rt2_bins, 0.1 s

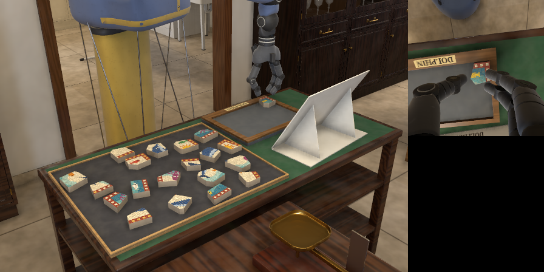R 690 -91 76, 0 0 -100, 48 88 0, 35, tips 0 -30 176, 15 28 178, -15 28 178. Camera 1423 -1535 710, -51 73 -46, 82 57 -2

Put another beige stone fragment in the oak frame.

0 126 110 129 128 128 121 195 128 128 128 128 128 128 128 128 128
